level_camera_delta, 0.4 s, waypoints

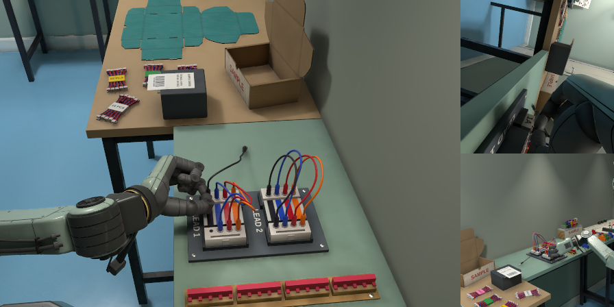R -31 588 594, 86 42 28, -30 -2 95, 0, tips 22 47 128, 25 67 131, 8 54 76, -13 52 68. Base. Camera 633, 0 64 77, 100 -1 0

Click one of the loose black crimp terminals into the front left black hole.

R499517500500500501500t504519488i505480487m500500500r500500500 B500500500
